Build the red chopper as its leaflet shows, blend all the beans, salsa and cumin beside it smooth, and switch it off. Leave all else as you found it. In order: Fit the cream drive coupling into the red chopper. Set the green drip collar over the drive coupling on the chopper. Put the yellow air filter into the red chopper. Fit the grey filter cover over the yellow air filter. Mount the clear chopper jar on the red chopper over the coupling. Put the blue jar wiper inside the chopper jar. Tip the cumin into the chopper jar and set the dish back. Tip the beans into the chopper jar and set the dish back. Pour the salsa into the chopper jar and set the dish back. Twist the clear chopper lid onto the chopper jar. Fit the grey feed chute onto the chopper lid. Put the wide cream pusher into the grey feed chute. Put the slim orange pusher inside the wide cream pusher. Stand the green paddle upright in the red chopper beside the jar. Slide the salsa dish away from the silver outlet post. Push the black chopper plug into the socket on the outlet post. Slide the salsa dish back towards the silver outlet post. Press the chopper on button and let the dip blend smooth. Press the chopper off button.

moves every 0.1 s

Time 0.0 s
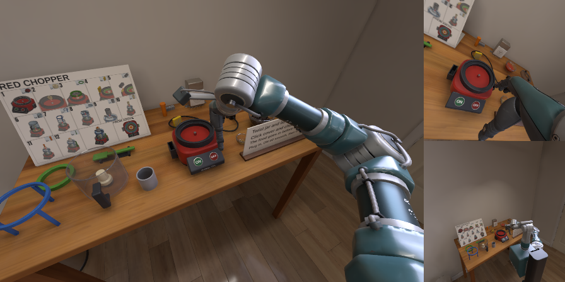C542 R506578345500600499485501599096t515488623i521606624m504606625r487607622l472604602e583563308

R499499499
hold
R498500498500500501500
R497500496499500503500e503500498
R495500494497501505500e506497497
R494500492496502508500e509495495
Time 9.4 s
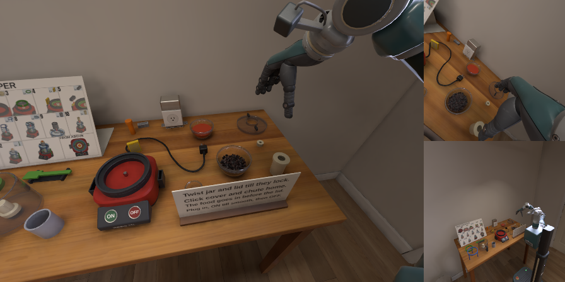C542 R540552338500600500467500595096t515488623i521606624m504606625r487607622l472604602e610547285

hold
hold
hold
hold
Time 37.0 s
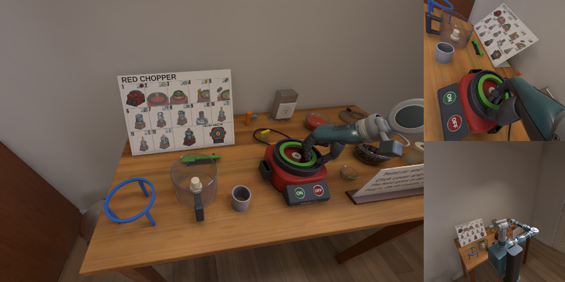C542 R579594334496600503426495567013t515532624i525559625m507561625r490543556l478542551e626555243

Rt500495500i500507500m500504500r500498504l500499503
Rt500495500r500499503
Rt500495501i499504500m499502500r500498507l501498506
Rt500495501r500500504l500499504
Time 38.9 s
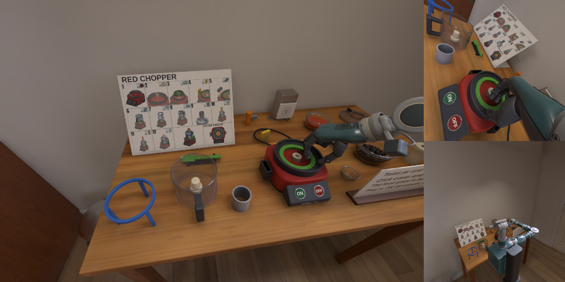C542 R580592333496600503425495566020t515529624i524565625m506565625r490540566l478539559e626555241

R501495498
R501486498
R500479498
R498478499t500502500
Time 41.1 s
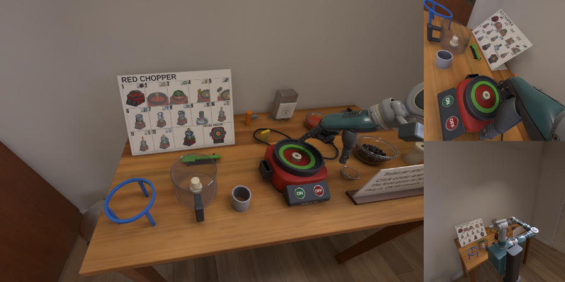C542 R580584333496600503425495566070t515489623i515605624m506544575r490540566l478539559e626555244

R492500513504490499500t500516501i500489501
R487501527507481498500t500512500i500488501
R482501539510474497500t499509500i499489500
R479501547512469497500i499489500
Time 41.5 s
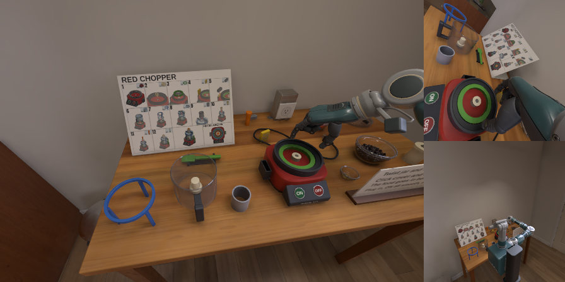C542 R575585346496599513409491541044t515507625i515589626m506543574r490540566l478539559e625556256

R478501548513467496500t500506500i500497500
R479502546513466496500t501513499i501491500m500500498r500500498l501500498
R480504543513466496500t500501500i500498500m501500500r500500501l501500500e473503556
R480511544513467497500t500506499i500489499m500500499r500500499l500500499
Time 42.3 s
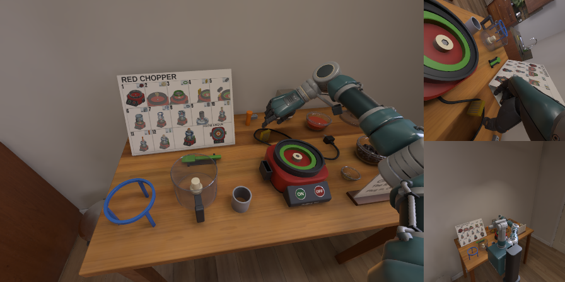C542 R561597381483592535408498461037t515511624i515583626m506543574r490540566l479539559e600562297

R494517512504492499500
R497507504502496499500
hold
hold
hold
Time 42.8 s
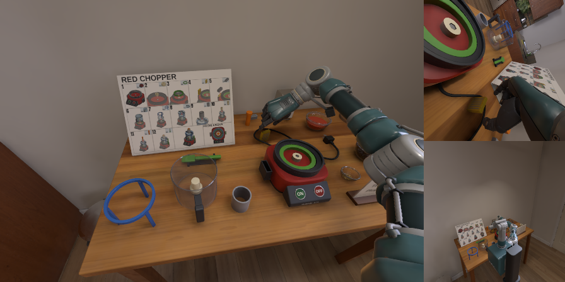C542 R556601383482591536411500455038t515511624i515583625m506543574r490540566l479539559e592564301

hold
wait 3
R497506500500499500500
R496513501500498500500
R496518500500498500500
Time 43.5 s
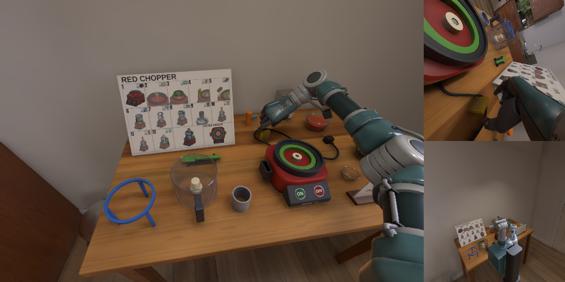C542 R555604384481591536411500454038t515511624i515583625m506543574r490540566l479539559e591565302

R498516499
R499512498e499502501
R499508498
R499504499
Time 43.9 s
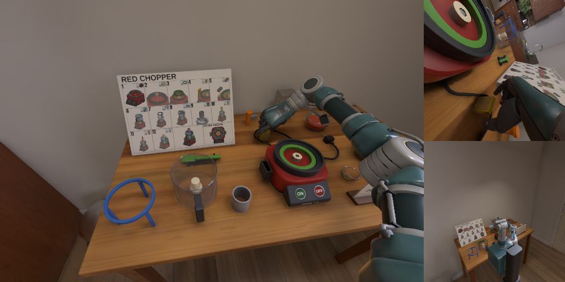C542 R559609384481591536411500454038t515511624i515583625m506543574r490540566l479539559e595566302

hold
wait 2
Rt500504500i500497500
Rt500506500i500495500
hold
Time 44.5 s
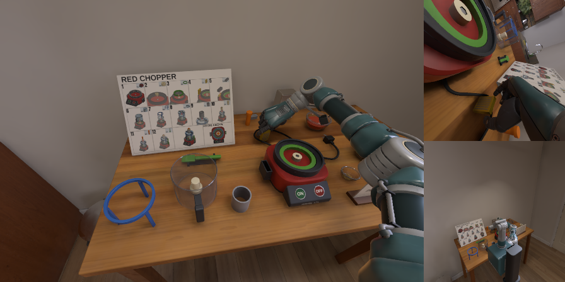C542 R559609385481591536411500454034t515513624i515581625m506543574r490540566l479539559e594566302

Rt500504500i500495500
Rt500503500i500495500
Rt500503500i500495500
Rt500504500i500495500
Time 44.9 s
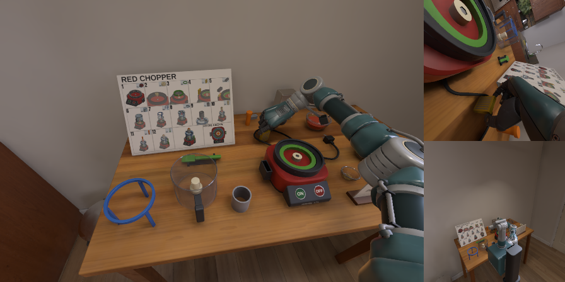C542 R559609385481591536411500454025t515518624i515574626m506543574r490540566l479539559e594566302

Rt500504500i500495500
Rt500499500i500499500
Rt501512498i502487497m500500499r500500499l500500499
Rt502526493i503474492m500500497r500500497l501500497
Rt503536488i505466487
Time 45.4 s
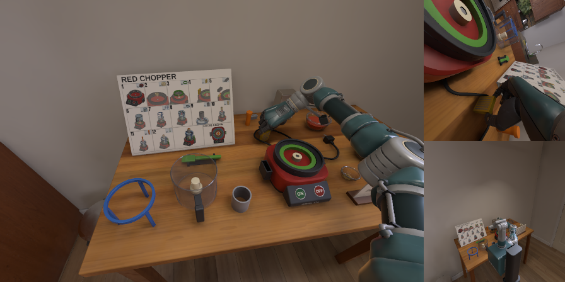C542 R559609385481591536411500454022t515520624i515571625m506544572r490540564l479539558e594566302

Rm500500497r500500497
Rt503535488i506466487m500500497r500500497l501500497
Rm500500497
Rm500500497r500500497
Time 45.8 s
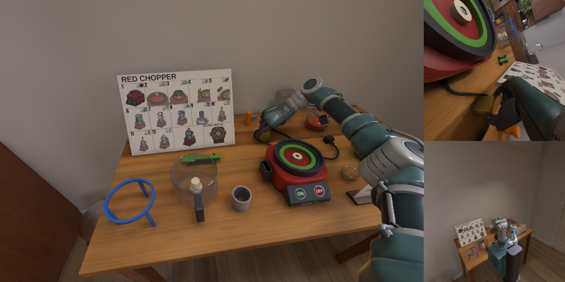C542 R559609385481591536411500454021t515521624i517571625m506544569r490540561l480539554e594566302

Rm500500497r500500497l500500498
hold
R499496498m500500497r500501498l500501498
R499491498
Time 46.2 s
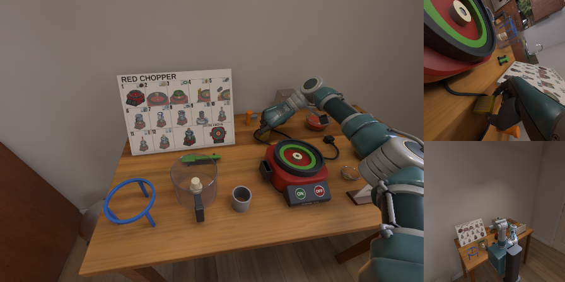C542 R559608384481591536411500454021t514521624i518571625m506544565r491540558l479540552e595566302

R499481498
R499471498t505535488m500501498r499501499l500501499
R498461495500503500500
R497454490500509500500
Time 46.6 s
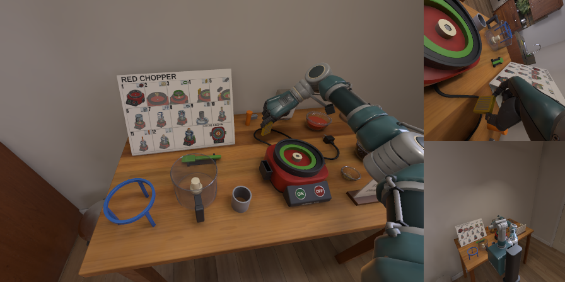C542 R558596384482591536410500456022t514521624i518571625m506545563r490541557l479541551e595562302

R495450482500518500500t506535488r500501499l500501499e525484478
R491448471500528500500e535482464
R489455465500534501500e536487460
R488468464500536501500e531493460
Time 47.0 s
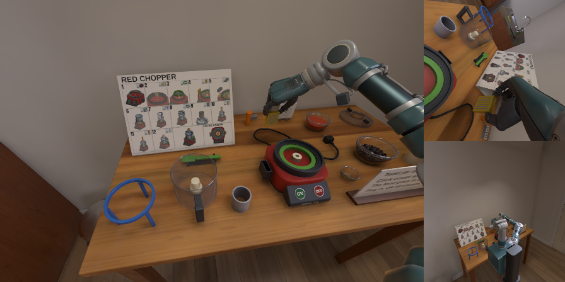C542 R556579375496591540401500488022t516521624i518571625m506545563r490542556l478542551e608556289

R488482468500536501500e523493466
R488491470500537501500
R488495470500537501500
R488498469499537501500
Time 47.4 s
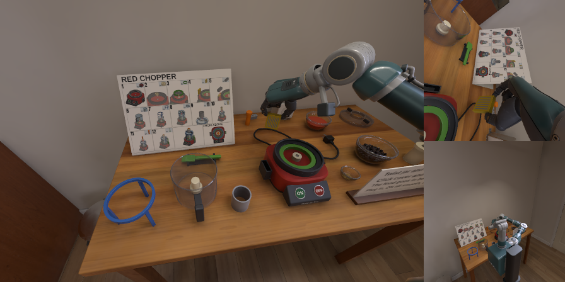C542 R550573363518591537410500544022t516521624i518571625m506545563r490542556l478542551e613552280

R489501470499537501500
R490504473500537501500
R489510472500537500500
R488517468499538500500
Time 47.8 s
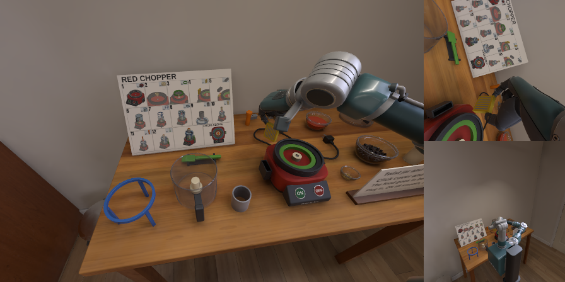C542 R547576351534591523443500582022t516521624i518571625m506545563r490542556l478542551e613551280

R489526467500536501500t506535488r500501499
R491533471500532501500
R493533478500526500500
R495524485499518500500
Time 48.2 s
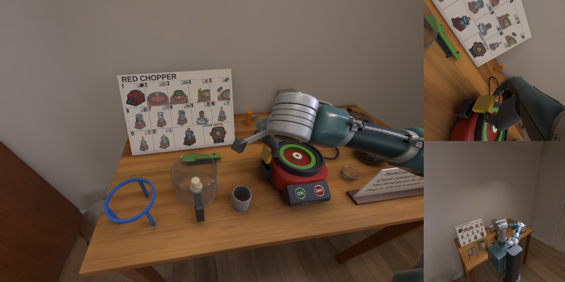C542 R544588341540591508481499598022t519521624i517571625m506545563r490543556l478542550e609553288

R497513491499510500500
R499505495e499498501
R499501498
hold
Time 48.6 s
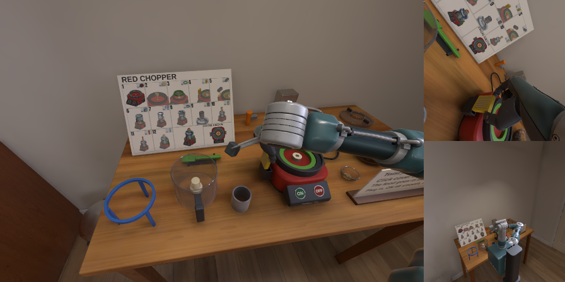C542 R544590339540592505486500599022t519521624i517571625m506545563r490543556l478542550e607553290

hold
hold
R502501500499498497500
R505503500498496496500
R505503500
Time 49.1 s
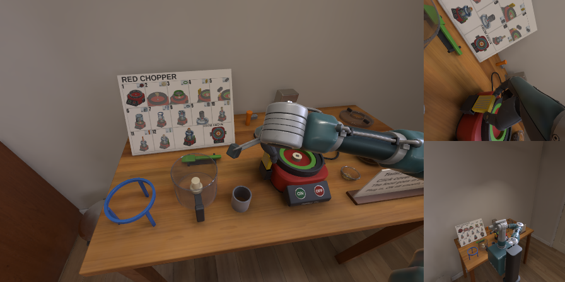C542 R545591339543590505484502599022t519521624i517571625m506545563r490543556l478542550e607553289

R502501499500499499500t502535488
hold
hold
hold
hold
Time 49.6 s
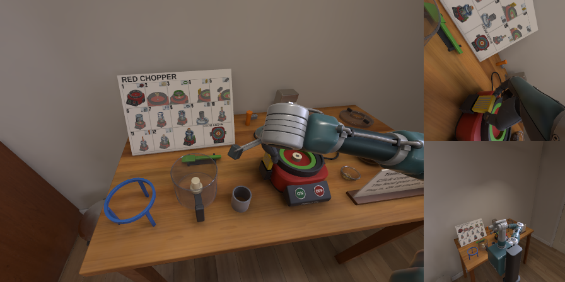C542 R546591339543590505483503599022t518521624i517571625m506545563r490543556l478542550e608553289

R499502499
R500504499499500500500
R500506498
R499506498
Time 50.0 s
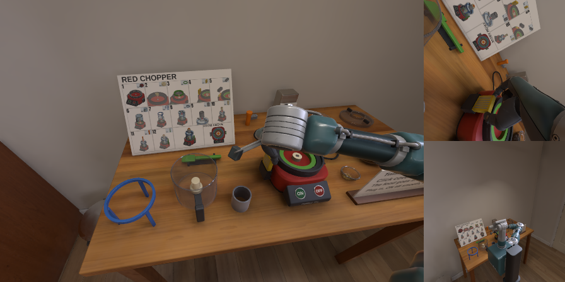C542 R546593339543590504483503598022t518521624i517571625m506545563r490543556l478542550e608554289

R499504499
R499503499
hold
hold
hold
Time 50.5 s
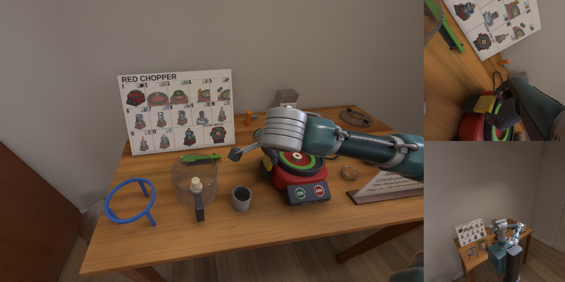C542 R546594339543590504483503598022t517521624i517571625m506545563r490543556l478542550e608554289

R499505499
R499509499
R499512498
R499514498
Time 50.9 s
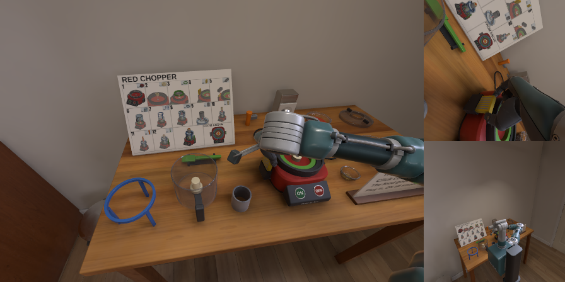C542 R546596340543590505483503598022t516521624i517571625m506545563r490543556l478542550e608555289

R500511498
hold
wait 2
Rt502519496i501482496
Rt500501500i500499500
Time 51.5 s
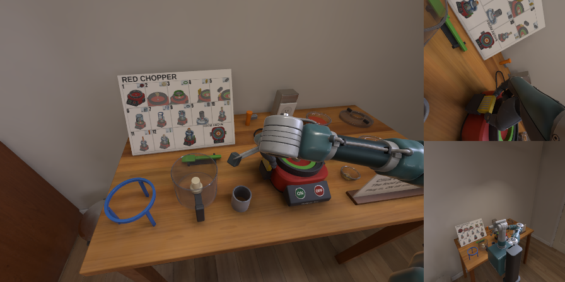C542 R546598339543590505483503599022t516521624i517572625m506545563r490543556l478542550e608556289

Rt500499500i500501500
Rt501498500i501501500
Rt501498500i501501500
Rt500498500i500502500
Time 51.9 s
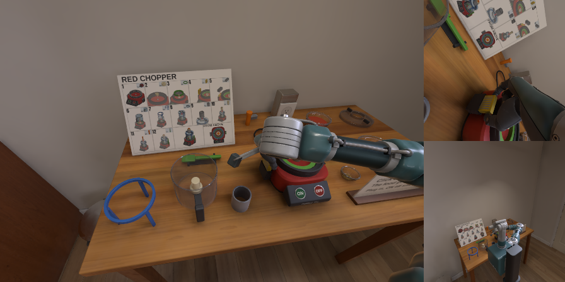C542 R546598339543590504483504598026t516518624i517574626m506545563r490543556l478542550e608556288

Rt499492500i499509500m500499504r500499504l501498502
Rt499493500i498509500m500498507r500499503l500498505
Rt499496500i498505500m500498507r500498507l500499504
Ri499500500m500500506r500499504l500499506
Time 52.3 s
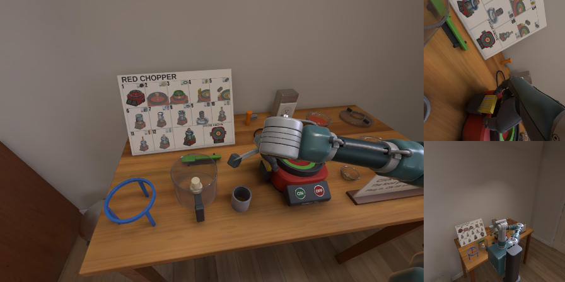C542 R546598339543590504483504598036t515512624i515582626m506542570r490541561l478540555e608556289

Rm500501505
Rr500500502l501499504
Rr500500502
hold
Rr500500502
R499499499
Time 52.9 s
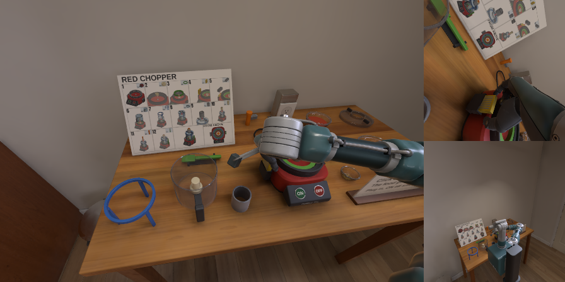C542 R546598339543590504483504598035t515512624i515581626m506544574r490541564l479539559e608556289

R499493499
R499487499
R499484499
R499487499
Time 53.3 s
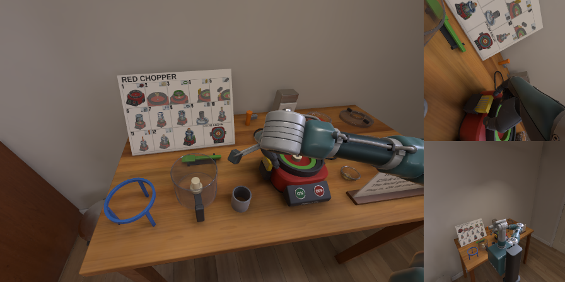C542 R546595339543590504483503598035t515512624i515581626m506544574r490541565l479539559e608555289

R499492499
hold
hold
hold
R496500498t500505500i500495500
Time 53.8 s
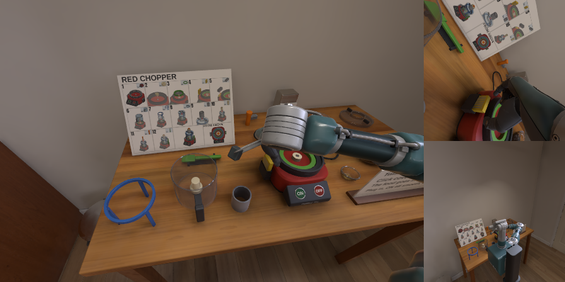C542 R546593339543590504483504598035t515512624i515581626m506544574r490541565l479539559e608554289

R493500497t500511500i500489500
Rt500512500i500488500
R497499498t500511500i500487500
Rt500510500i500489500
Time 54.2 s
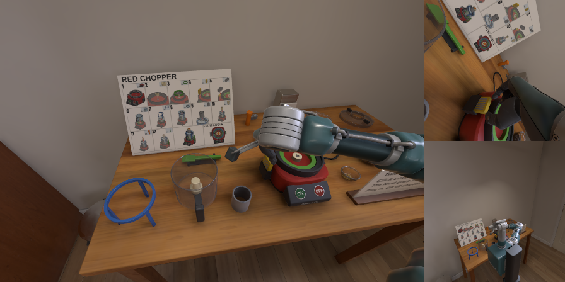C542 R544593339543590504483504598017t515524625i515569626m506544574r490541565l479539559e607554290

Rt500509500i500493500
Rt500504499i501493498
Rt502518494i504479493m500500498r500500498l500501498
Rt500501500i500498500m500500501r500500501l500501500
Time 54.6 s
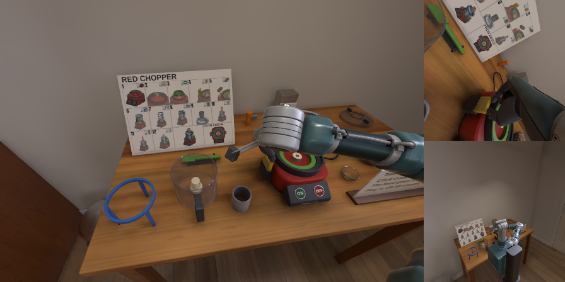C542 R544593339543590504483504598001t516534623i517556624m506544574r490541565l479539559e607554290

Rt501510497i501492497m500500499r500500499l500500499
Rt499494502i498510503m500500501r500500502l500500501
hold
Rt499494502i498508502
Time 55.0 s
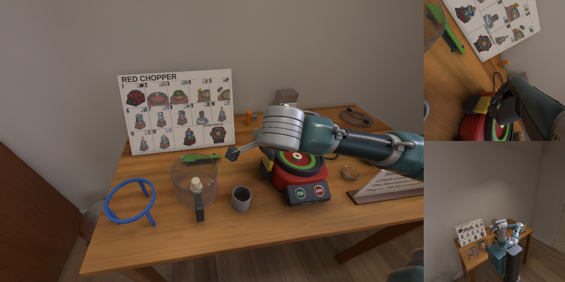C542 R544593339543590504483504598001t516535623i516558625m506544574r490541566l479539559e607554290

hold
hold
R499506499
R499513499
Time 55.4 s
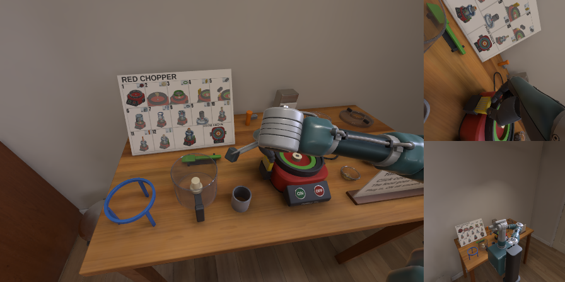C542 R544594339543590505483503598004t515533624i516560625m506544574r490541566l479539559e607554290

R499517499
R499520498
R499520498
R500519498i500501501
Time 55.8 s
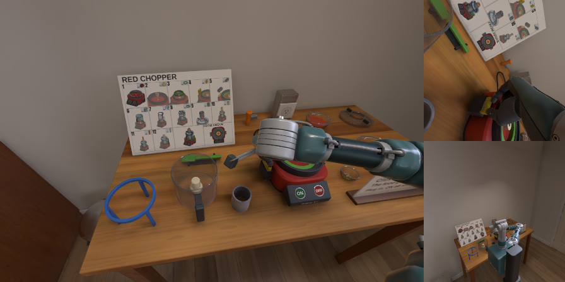C542 R544599339543590505483502599004t514532624i516559624m506544574r490541566l479539559e607557291

R500515498t502500500e501501498
Rt502501500
R500515498t503501500i500504501
Ri499505502
Ri499506502
R500512498i499506502
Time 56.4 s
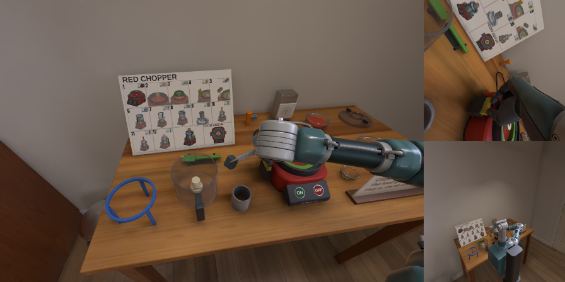C542 R546599338543590507483500599003t514532624i516558625m506544574r490541566l479539559e609557289

R500507498t504502500i499507502
R500503498i499507502
R500499499i499507502
R499497499i499507502
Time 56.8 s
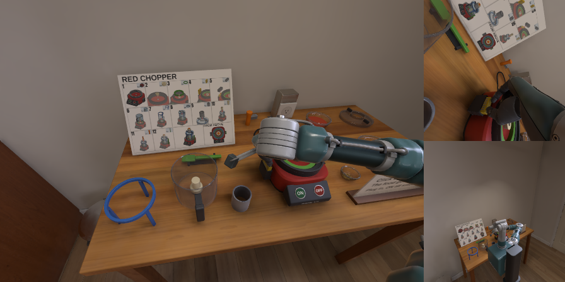C542 R545598339543590505483503598004t517534624i515562626m506544574r490541566l479539559e607556290

Rt500499500i499506501
R499498498t498499500
Ri501497499
Ri501495499
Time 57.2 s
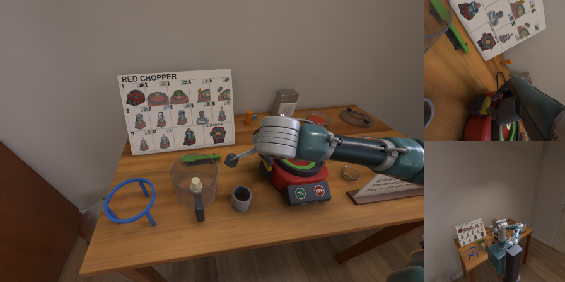C542 R544598338543590504483504598005t516533624i515564626m506544574r490541566l479539559e607555290

R499499499
R499495499e500496499
R499487499e501487499
R499478499e501479499
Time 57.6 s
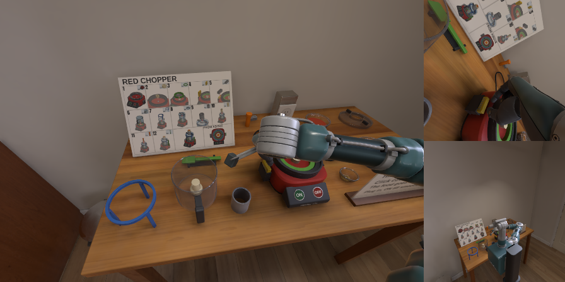C542 R546597336543590504483504598004t516533624i516561626m506544574r490541566l479539559e609556288

R499472499e501474499
R499471499e501474499
R499472499e501475499
R499477499e501477499
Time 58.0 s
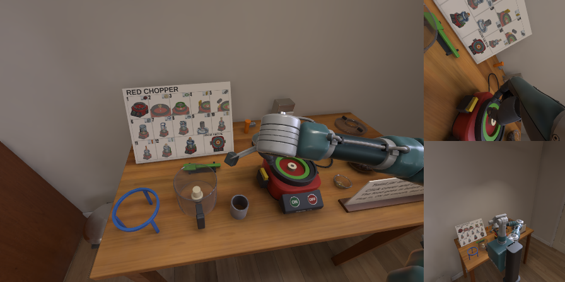C542 R545598335543590504483503598004t516533624i516561626m506544574r490541566l479539559e608558287

R499484498e501481498
hold
hold
hold
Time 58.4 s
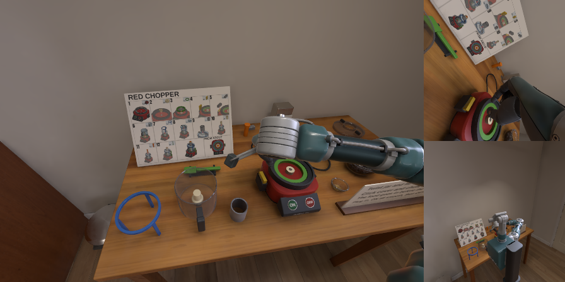C542 R547601337543590504483504598004t516533624i516561626m506544574r490541566l479539559e610558289

hold
R499499499
B500499500
B502495500
B507485499
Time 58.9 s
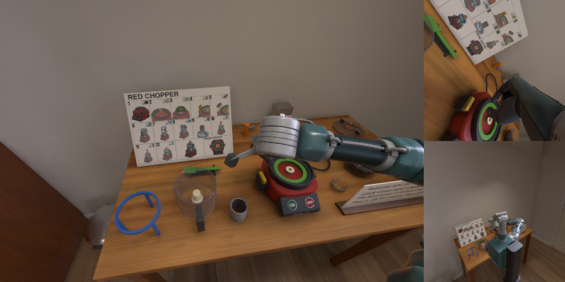C542 R548600337543590505483503598004t516533624i516561626m506544574r490541566l479539559e610558289

B512474498
B515467497
B514469497
B510478498
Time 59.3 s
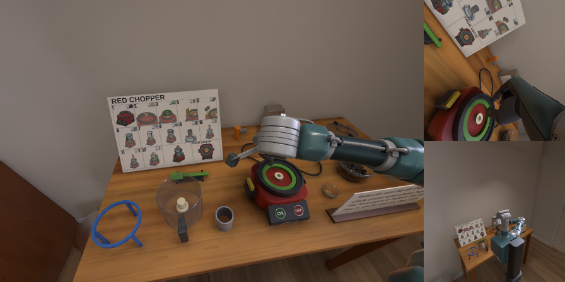C542 R547599337543590503484504599004t516533624i516561626m506544574r490541566l479539559e606556286

hold
hold
hold
hold
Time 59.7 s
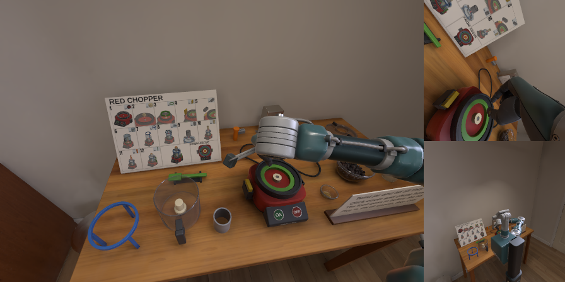C542 R545599334543590505482503598004t516533624i516561626m506544574r490541566l479539559e608557287

hold
hold
hold
hold
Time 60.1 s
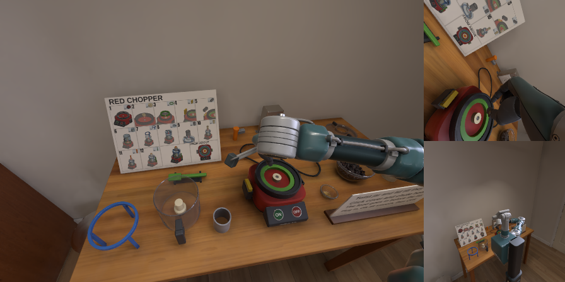C543 R546600335543590505482504598004t516533624i516561626m506544574r490541566l479539559e609557287

hold
hold
R499501507500500501500t499498500i499501499
R498503518501499503500t499493500i499507499
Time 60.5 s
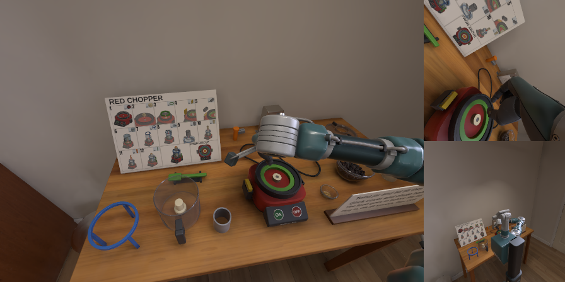C542 R546600337542591505482503598005t515532624i515561625m507544574r490541566l479539559e609557287

R497506535501498507500t499488500i499511500
R496507549502497509500t500490500
R496509558502497511500
R495510562502497512500i500502500e492505510
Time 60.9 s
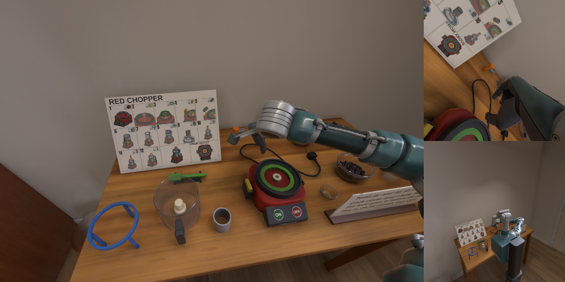C543 R544604357530595507478499598021t515522624i515571626m507544574r490541566l479539559e607560289

R495511563503497512500
R495510563503497512500
R495510562503497512500
R495510563503497512500
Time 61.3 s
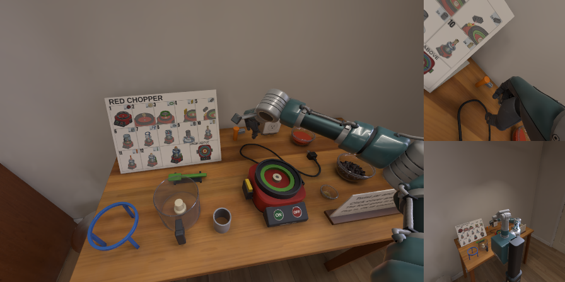C543 R541608382514598510475493597022t515521624i515572625m507544574r490541566l479539559e601563295

R495510563503497512500e474509523
R496510561503497512500e471510523
R496511556504497512500e469511523
R497514549503498512500
